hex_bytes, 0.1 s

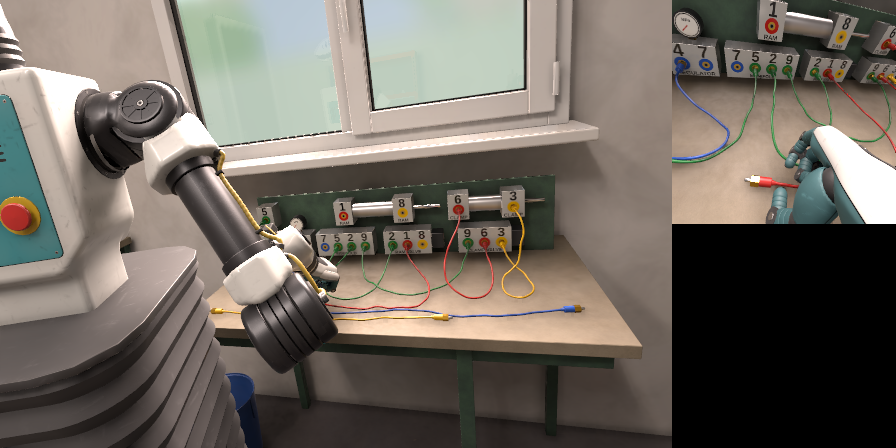R -121 439 877, -30 91 28, 73 3 68, 14, tips 18 26 106, 17 68 108, 6 43 74, -10 40 66, -22 39 59. Base. Camera 478, -4 29 96, 99 14 0

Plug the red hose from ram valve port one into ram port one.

8107E07F88007F17FBDA1800800800800800800800800800800800800800800800800800800
